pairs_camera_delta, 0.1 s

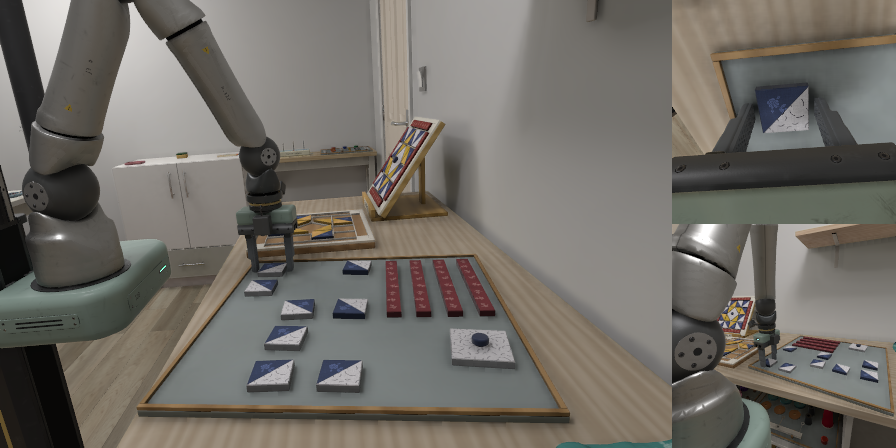R -130 84 890, 7 96 27, 99 -4 -13, 62. Base. Camera 337, -7 -96 -27

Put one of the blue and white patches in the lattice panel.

position x=+0 y=+0 z=+0 rotation rx=+0.0 ry=-0.1 rz=-0.1 grip=-13 | base forward=+0 left=+0 turn_left=+0.0
